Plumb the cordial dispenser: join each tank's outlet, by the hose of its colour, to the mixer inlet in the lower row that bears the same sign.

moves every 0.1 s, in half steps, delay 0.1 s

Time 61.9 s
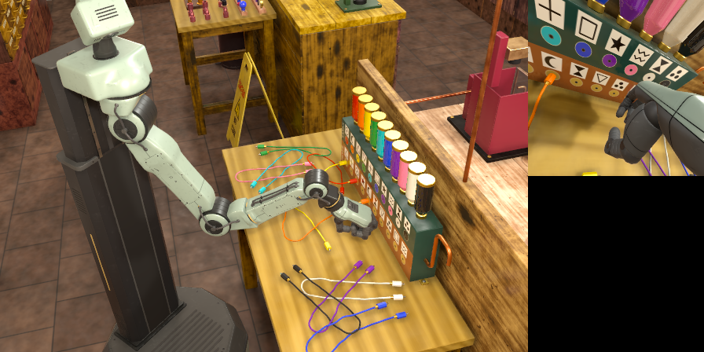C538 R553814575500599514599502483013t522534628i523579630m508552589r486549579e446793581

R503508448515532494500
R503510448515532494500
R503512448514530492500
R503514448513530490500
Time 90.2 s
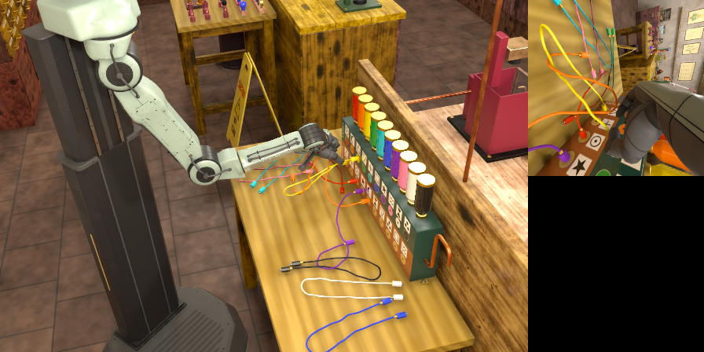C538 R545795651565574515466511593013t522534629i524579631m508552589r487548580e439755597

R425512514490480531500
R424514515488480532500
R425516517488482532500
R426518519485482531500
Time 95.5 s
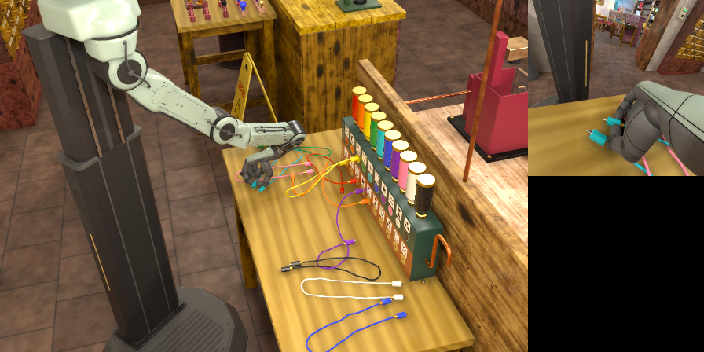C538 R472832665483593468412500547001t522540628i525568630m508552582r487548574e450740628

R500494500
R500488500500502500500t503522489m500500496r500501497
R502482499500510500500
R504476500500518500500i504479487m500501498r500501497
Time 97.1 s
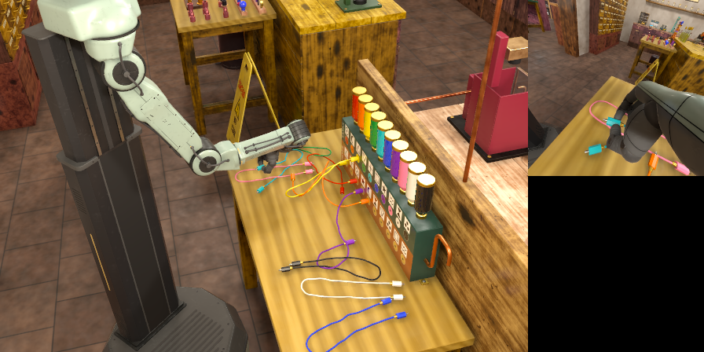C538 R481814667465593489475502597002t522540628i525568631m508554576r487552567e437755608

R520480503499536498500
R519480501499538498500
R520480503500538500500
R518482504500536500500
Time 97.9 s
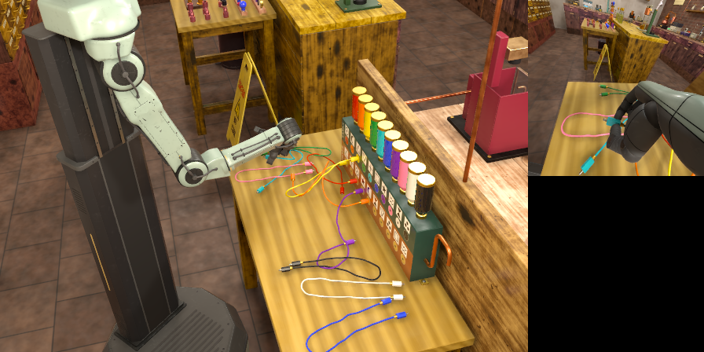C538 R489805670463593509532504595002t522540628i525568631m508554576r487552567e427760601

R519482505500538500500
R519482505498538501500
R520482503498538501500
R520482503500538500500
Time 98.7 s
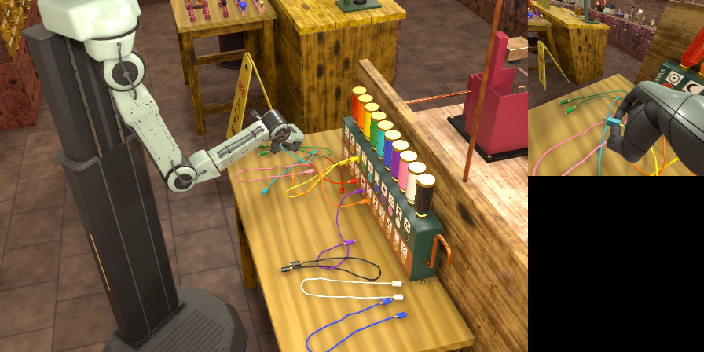C538 R499797672473592527579506561002t522540628i525568631m508554576r487552567e418762598

R521482504500538500500
R521484504500536500500
R519484505500536500500
R519484505500538500500
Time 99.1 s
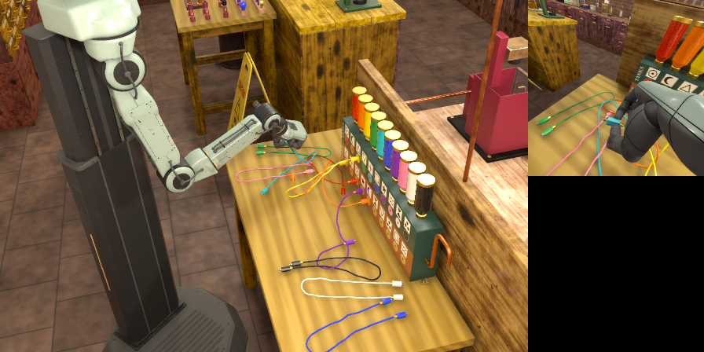C538 R504793674481592533593506536002t522540628i525568631m508554576r487552567e416763599

R521484504500538500500
R522484506498538501500
R520484507498538501500
R520484507500538500500
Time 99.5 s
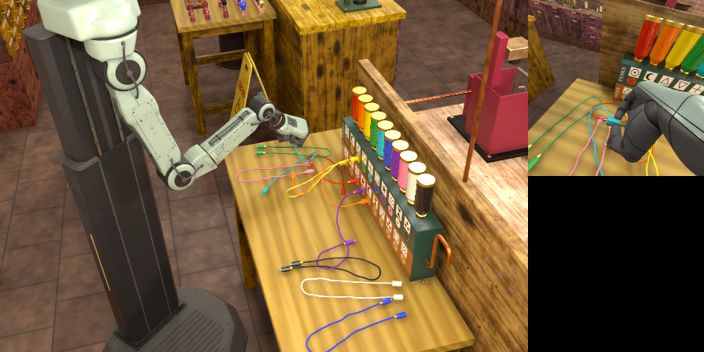C538 R509790675491592537599507507002t522540628i525568631m508554576r487552567e416762601

R522484506500536500500
R521484504500536500500
R522484506501538502500
R520486507501538502500
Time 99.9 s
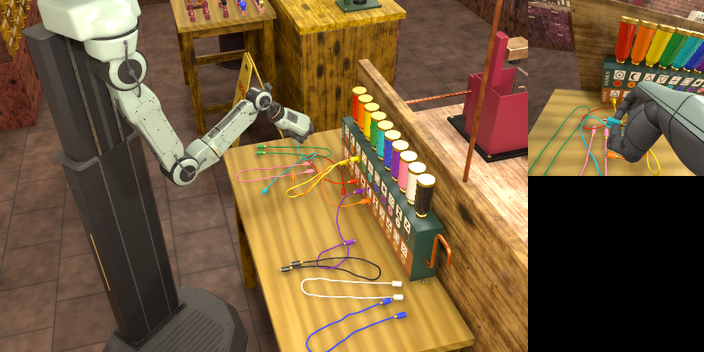C538 R514786676501592539597508479002t522540628i525568631m508554576r487552567e418761605

R520486507500538500500
R520486507498538501500
R523484508498536501500
R522484506500536500500
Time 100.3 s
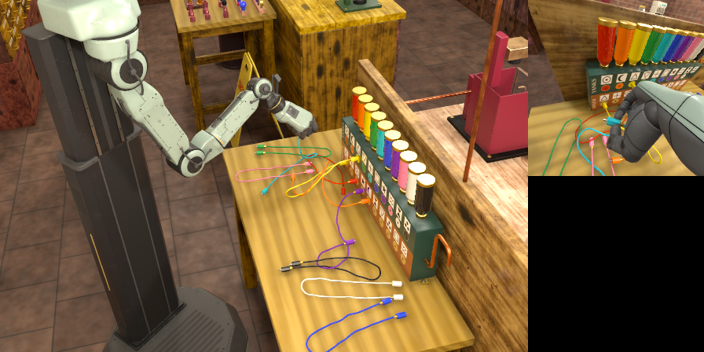C538 R519783678512592538587509451002t522540628i525568631m508554576r487552567e423759612

R520486507501538502500
R520486507501538502500
R520486507500536500500
R517488506500536500500
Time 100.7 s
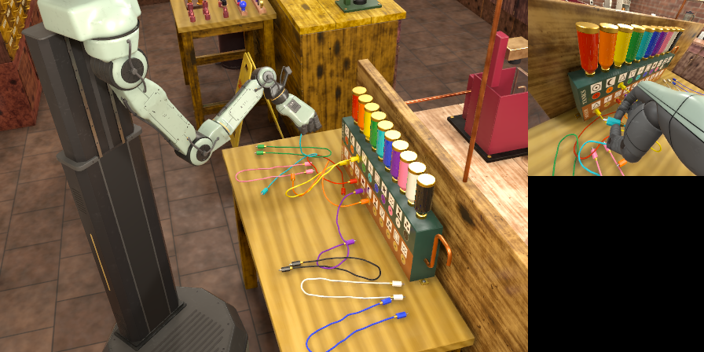C538 R525780679522592534569510429002t522540628i525568631m508554576r487552567e429754621

R512492505500530500500
R509494504500522500500
R505496502500512500500
hold
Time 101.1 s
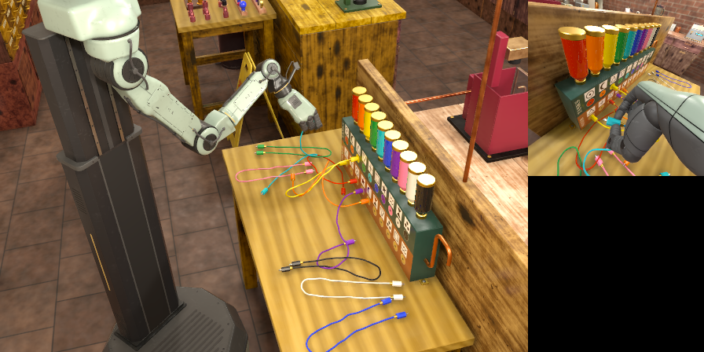C538 R528778680529591529553510416002t522540628i525568631m508554576r487552567e434749628

hold
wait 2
R500500500500502500500
R500508500e501506502
R500520500e501520502
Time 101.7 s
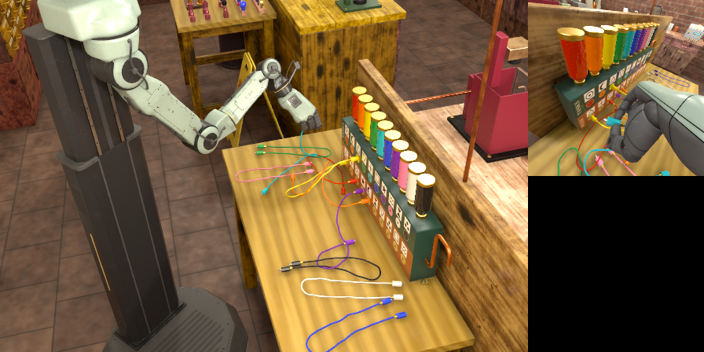C538 R528778680529591528552510415002t522540628i525568631m508554576r487552567e434749628

R500534500e500534500
R500544500e499540498
R500548500e499542498
R499546498e499542498
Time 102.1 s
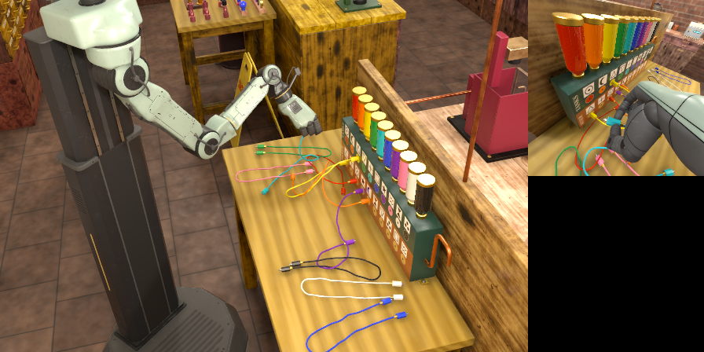C538 R528786680529592528552510415002t522540628i525568631m508554576r487552567e434755628

R499540498e500540500
R500538500e500538500
R500536500e501538502
R500538500e500540500
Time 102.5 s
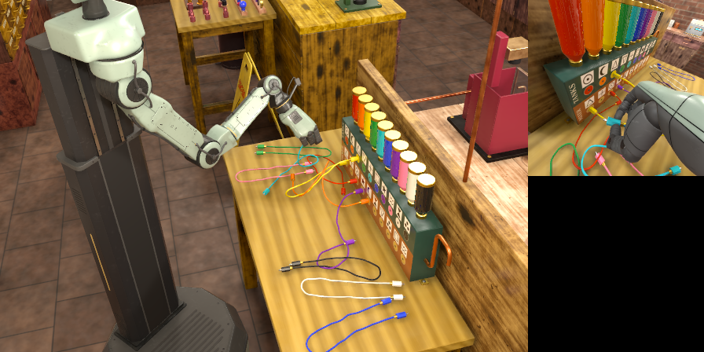C538 R528795680529591528552510415002t522540628i525568631m508554576r487552567e434764628

R500538500e500540500
R500538500e500540500
R500536500e501540502
R500530500e504538503
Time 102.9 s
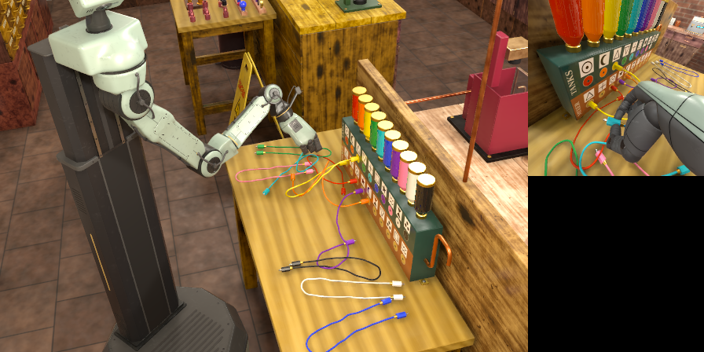C538 R528804680529591528552510415002t522540628i525568631m508554576r487552567e434773628

R500516500e503526501
hold
hold
hold
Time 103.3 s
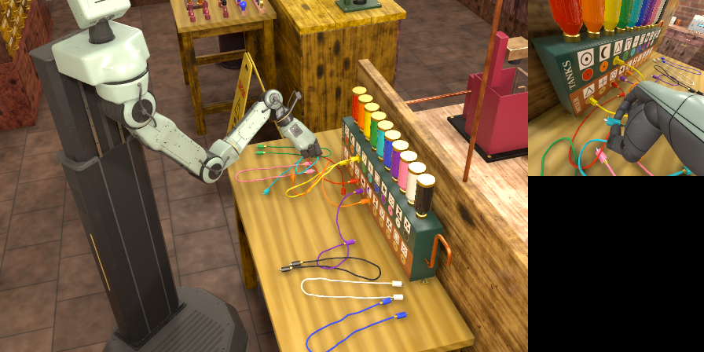C538 R528808680529591528552510415002t522540628i525568631m508554576r487552567e435779628

hold
R524504502501498502500
R554504506501500502500
R576500508501506502500
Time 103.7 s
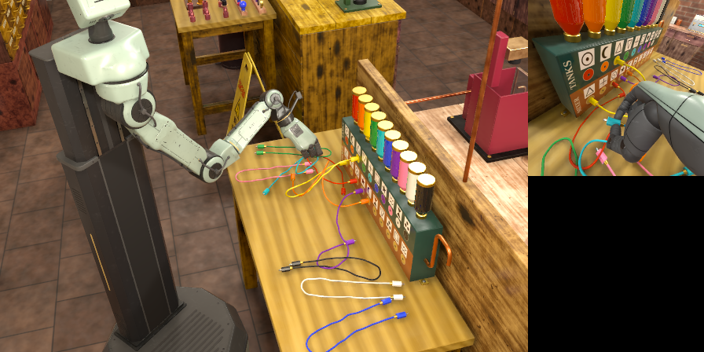C538 R530808680528592529552510415002t522540628i525568631m508554576r487552567e436778629

R585500505500514500500
R569512473500522500500
R541532434502530499500
R519550420502534499500
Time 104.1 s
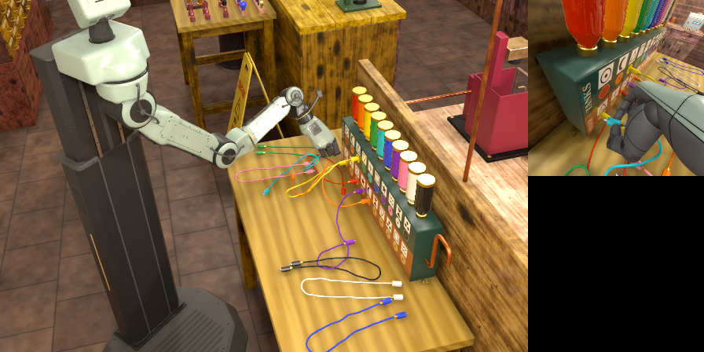C538 R546810679530592526544511411002t522540628i525568631m508554576r487552567e448768634

R510558428502534499500
R510550448502528499500
R510538469500522500500
R509520483499514498500
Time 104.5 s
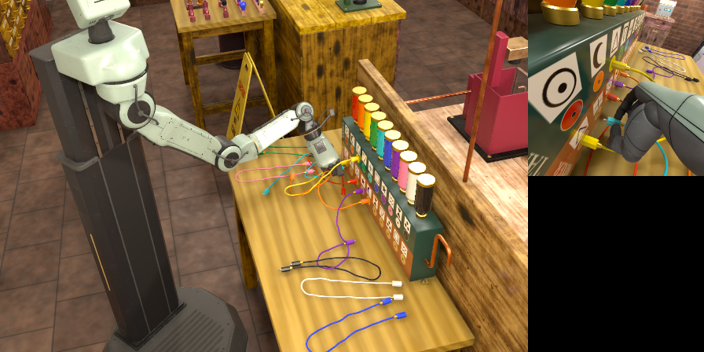C538 R550821664536591519521512403002t522540628i525568631m508554576r487552567e451768630

R503508494
hold
R499500498
hold
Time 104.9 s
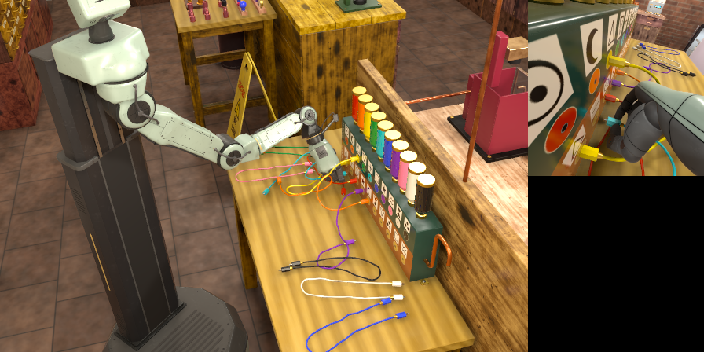C538 R551824661537591517515512402002t522540628i525568631m508554576r487552567e452767630

hold
R505496504498504501500
R509494509498506501500
R512494509500504500500
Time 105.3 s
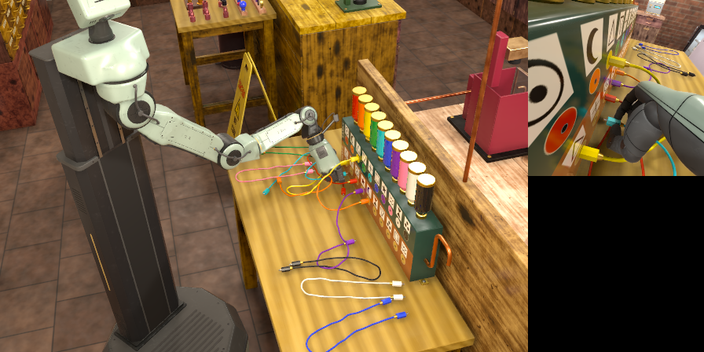C538 R552824662537591516514512402002t522540628i525568631m508554576r487552567e453766631

R509500504
R507498501
R507500501
R508500502
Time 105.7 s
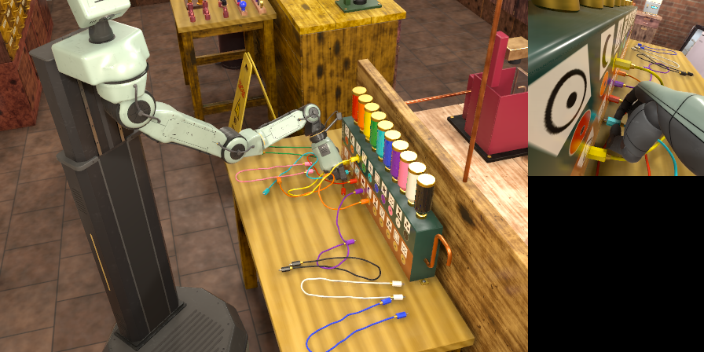C538 R554823663538591515512511401002t522540628i525568631m508554576r487552567e456762633

R508500502
R507498501501502497500
R507498501
R508500502501502497500
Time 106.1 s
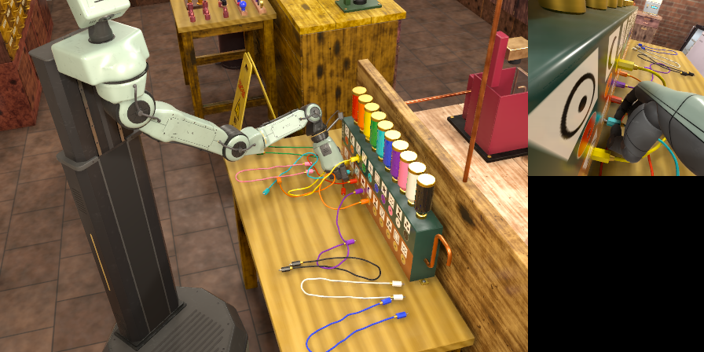C538 R555823663538591515511512401002t521540628i525568631m508554576r487552567e457761634

R509500504501504497500
R509498504
R512498505
R515500506501502497500
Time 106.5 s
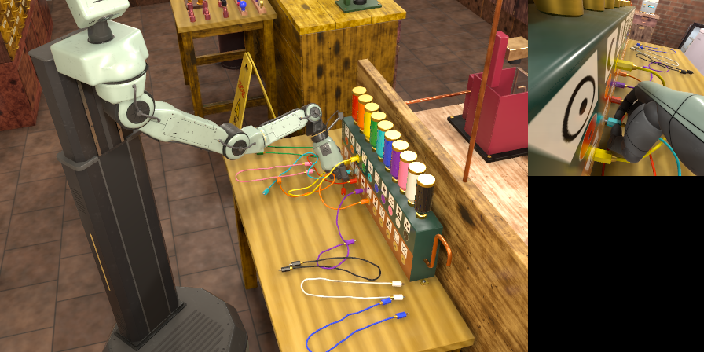C538 R556823663540591514509512401001t520541628i525568631m508554576r487552567e458760634

R515500506
R518498508501502497500
R521498509
R520498507
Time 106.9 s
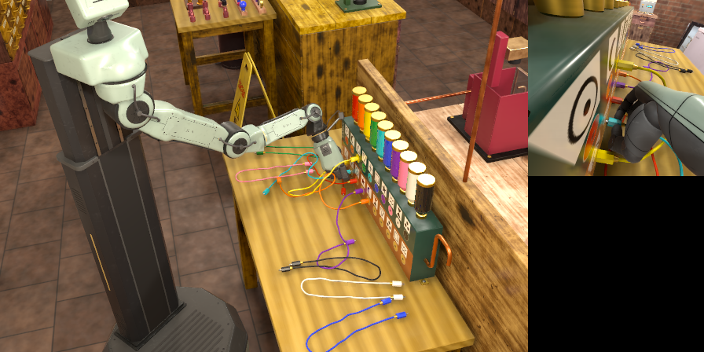C538 R557823663541590514508511401001t519541628i524568631m508554576r487552567e459758635

hold
hold
R504500503
R497500499t505521489
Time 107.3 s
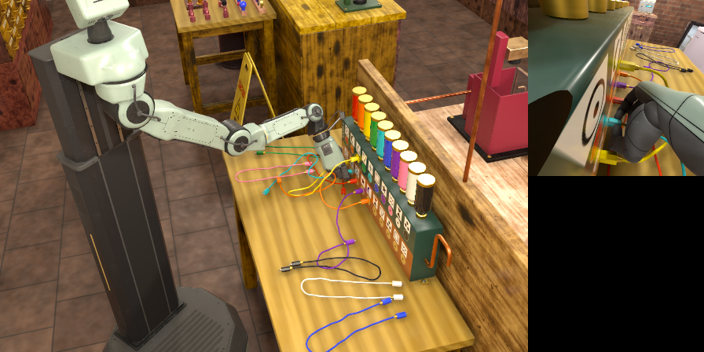C538 R558823664542590514507512401001t520541628i524568631m508554576r487552567e460757636

Rt504516492i503486491m500499503r500499503
Rt502504497i500499497m500498509r500497507
Rt502496501i499508500m499500509r500499509
Rt502495501i499509500m499500507r500497508
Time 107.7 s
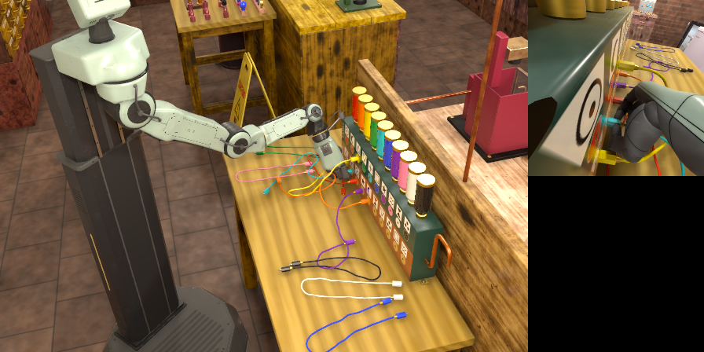C538 R557823664542590514508512401001t521540628i525569630m508553579r487550570e459759635

Rt502495501i499509501m500501504r500499506
Ri499505500
Rt500497500i499504501m500500502
R499502498m500500502
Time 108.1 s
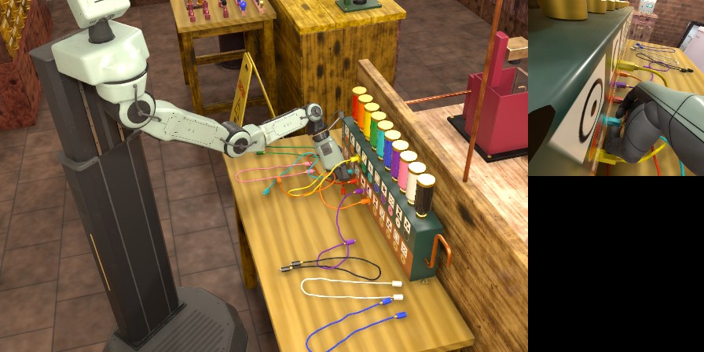C538 R557823664542590514508512401010t523536629i524577630m508553587r487548579e459759635

Rt499498500
Rt499499500m500499502
Rm500499501
Rt499500500
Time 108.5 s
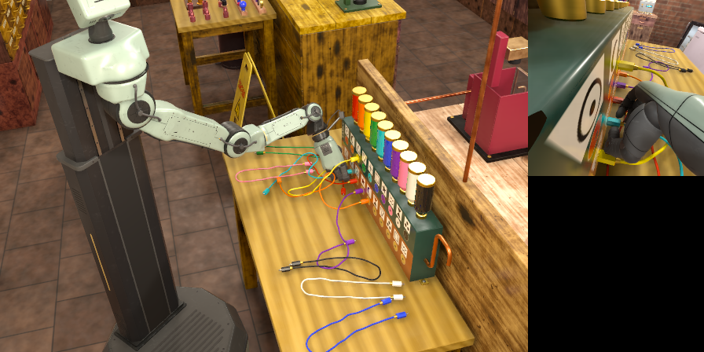C538 R557823664542590514508512401012t523534629i523577630m508553589r487548579e458759635

R499500498
R496490500t499501500
R493478504t499499500i499504501
R486468512t500499500i500501500
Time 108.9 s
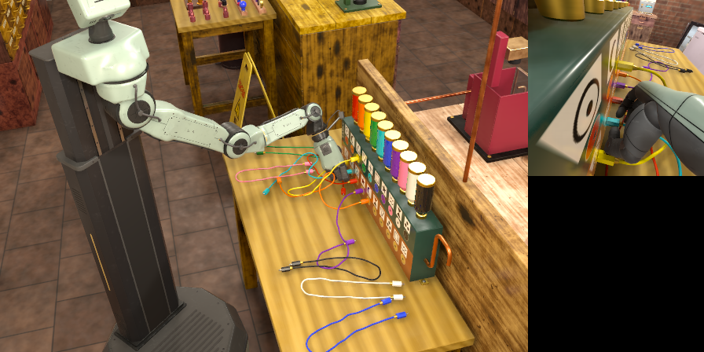C538 R556822664542590514508512401012t522534629i523579631m508552590r487548579e458760635

R479466523
R475466533i500499499
R475464537
R471464535i500499500
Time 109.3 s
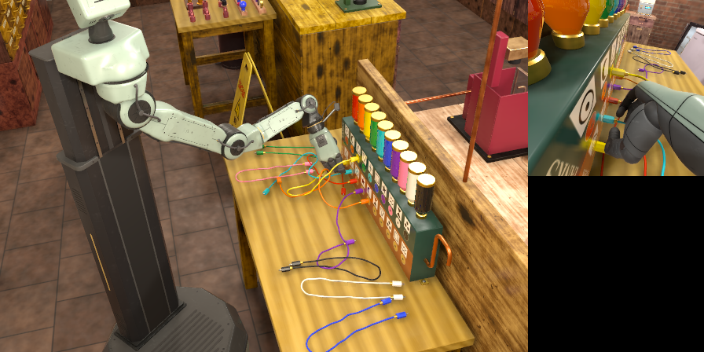C538 R552815668542590514508512401013t522534629i523580631m508552590r487548579e455761636

R467466530
R465466527500492500500
R463466523498482501500
R457472517497472499500
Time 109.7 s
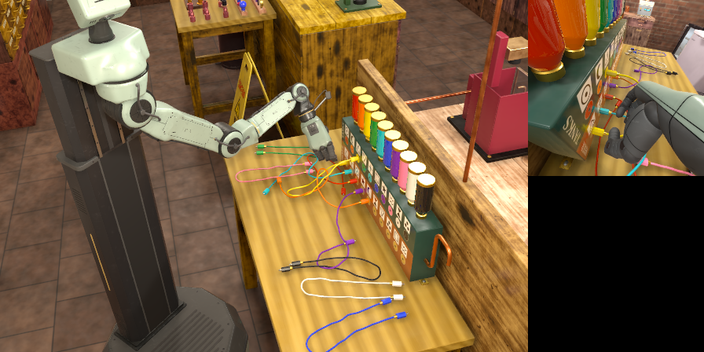C538 R545807675542590515510512401013t522533629i523579631m508552590r487548579e451762639

R453478510497466499500
R446486503497464499500
R445494496497464499500
R447502491497464499500
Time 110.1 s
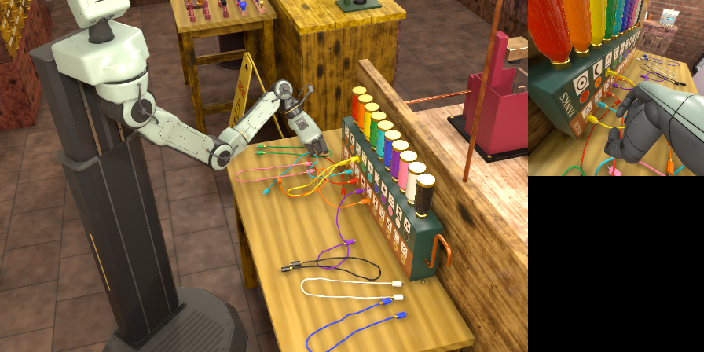C538 R534802678537590523534510406013t522533629i523579631m508552590r487548579e441773634

R447508486499464498500
R446512482499464498500
R448512481499464498500
R450514480499464498500
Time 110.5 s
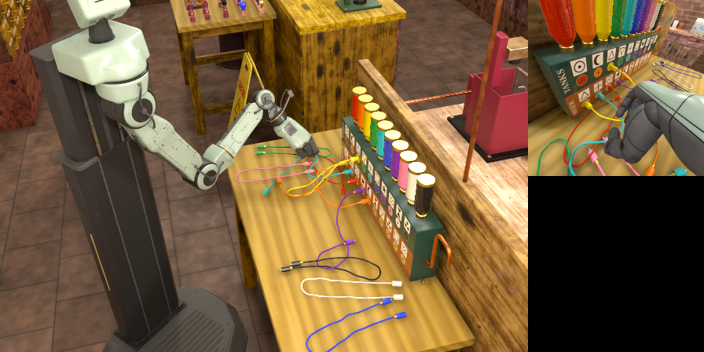C538 R522803676531590531558508419013t522533629i523579631m508552590r487548579e429783623

R450514480496464497500
R449514478496464497500
R450514480499464498500
R450516480501464497500
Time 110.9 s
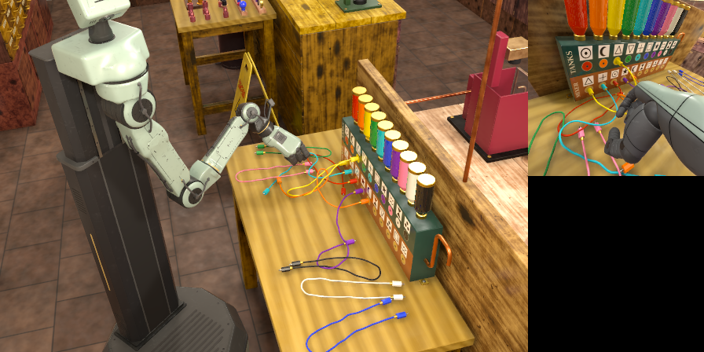C538 R510806672523590536579505439013t522533629i523579631m508552590r487548579e417791610

R450518480501464497500
R450520480499464498500
R453522481499464498500
R458528482501464497500
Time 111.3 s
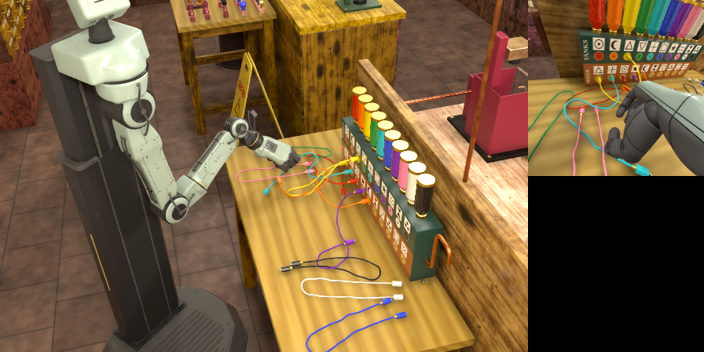C538 R499810667513590541593503463013t522533629i523579631m508552590r487548579e405794597

R464536486501464497500
R479540491501464497500
R494540497501466497500
R499534498500472500500
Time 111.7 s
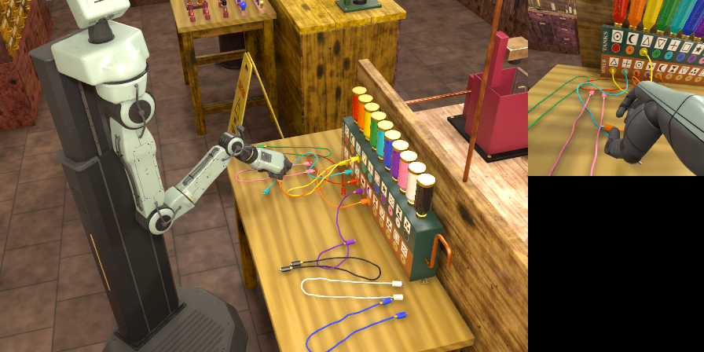C538 R491817664504590543600501490013t522533629i523579631m508552590r487548579e395795587

R502522499500478500500
R502512499501488497500
R500504500502496499500
hold
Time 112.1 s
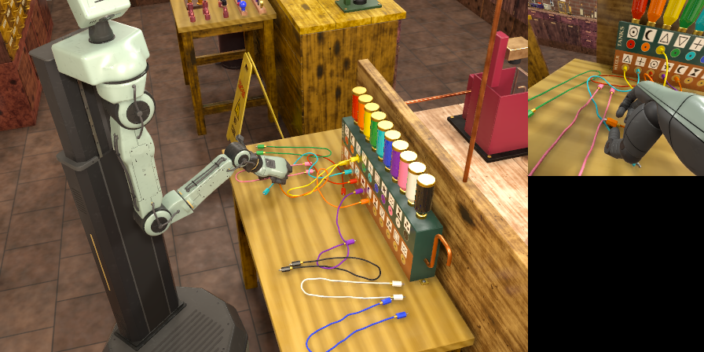C538 R491822664497590543600500507013t522533629i523579631m508552590r487548579e393795586

hold
hold
R512508505498500505500
R522516511499500510500
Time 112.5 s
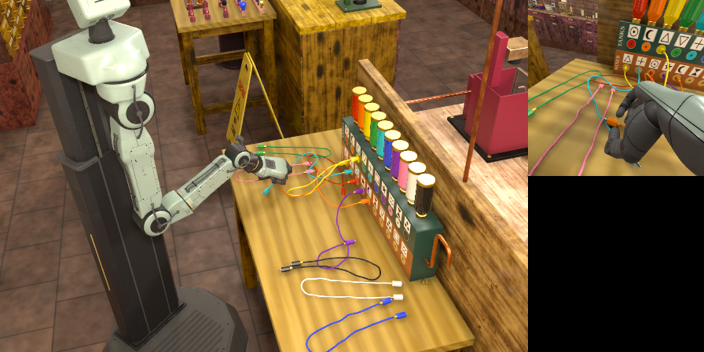C538 R491823664496590544600501508013t522533629i523579631m508552590r487548579e393795586

R522520511499500510500
R514524508499500507500
R506524503
R500522500t500502500i500498500
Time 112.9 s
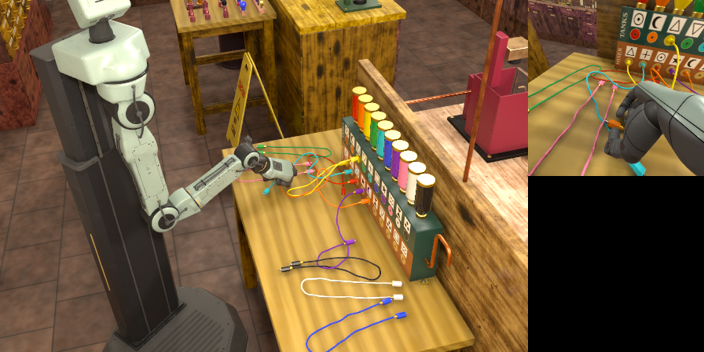C538 R494828667490590543599507508013t522533629i523579631m508552590r487548579e399795590

R500518500t500505500i501495500
R500512500i501495500
R500506500i501495500
Ri500495500
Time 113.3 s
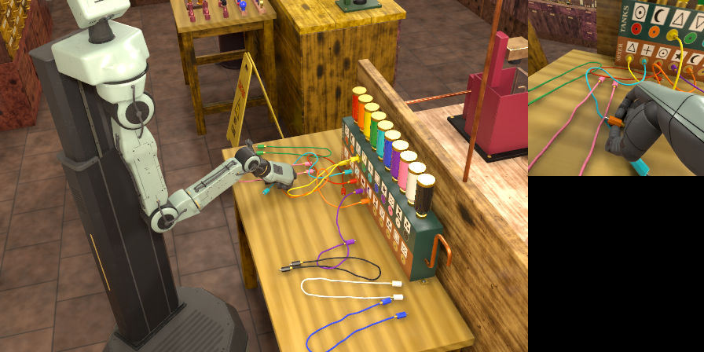C538 R494831667490590543599507508007t522537629i524575631m508552590r487548579e399795590

Rt500501500i500495500
Rt500502500i500495500
Rt500503500i500499500
Rt501507497i502492496m500500498r500500499
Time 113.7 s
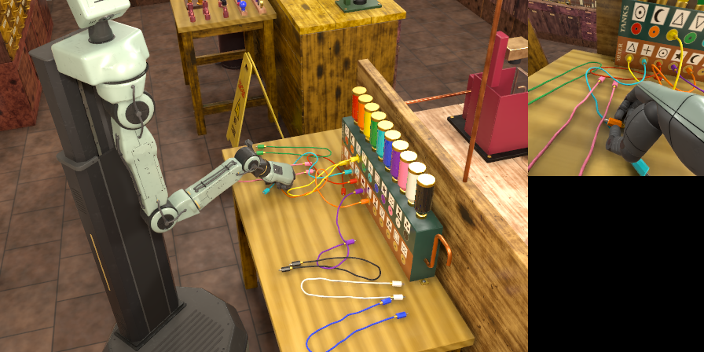C538 R494831667490590543599507508004t522538629i524570631m508552590r487548579e399795590

Rt502515492i503484491m500500496r500500496
Rt503521488i505478486
Rm500500496r500500496
Rt502521489i504480488m500500496r500500497
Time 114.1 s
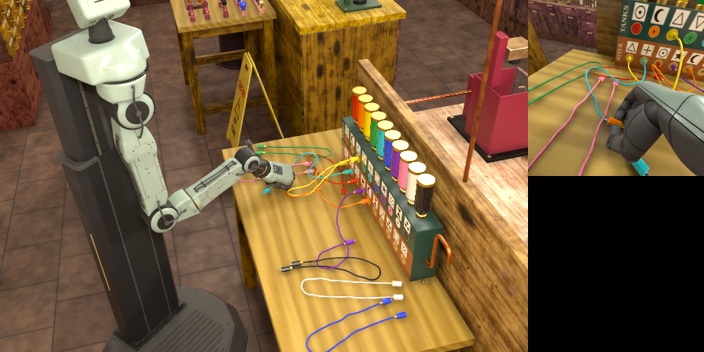C538 R494831667490590543599507508001t523540628i525568630m508552586r487548576e399795590

Rm500500496r500500497
Rt502521489m500500496r500501497
Rt502522488i504479487m500500496r500501497
hold
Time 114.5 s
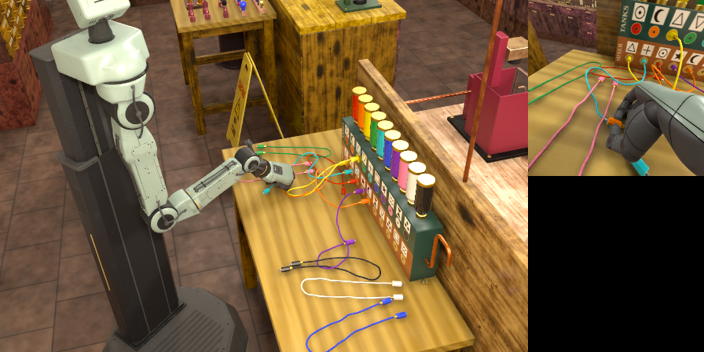C538 R494831667490590543599507508001t523540629i525568631m508552581r487549572e399795590

Rm500500497r500501497
hold
Rm500501498r500501498
R500500500
R500490500m500501499r500501499
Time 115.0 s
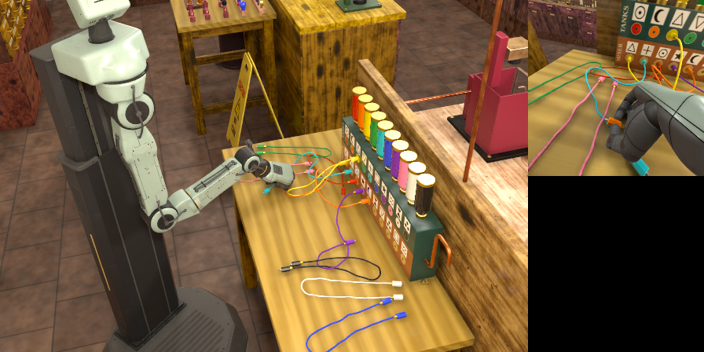C538 R494831667490590543599507508001t523540629i525568631m508553577r487550568e399795590

R502478499
R506464499500508500500
R512456498499516498500
R519450496498522497500
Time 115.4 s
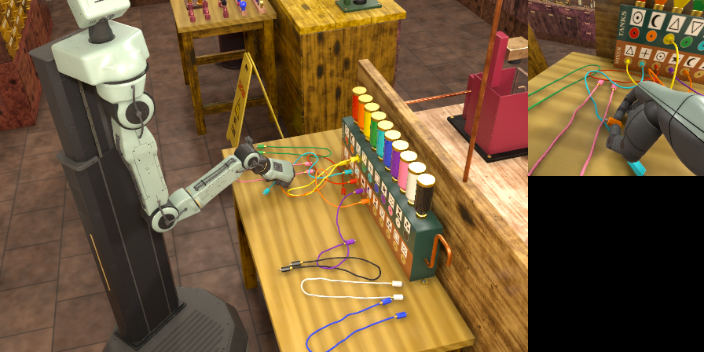C538 R495827666492590543600507505001t522540629i525568631m508554576r487551568e399795590

R524448498495530496500
R529450495494534497500
R534454495494534497500
R538456495495534498500
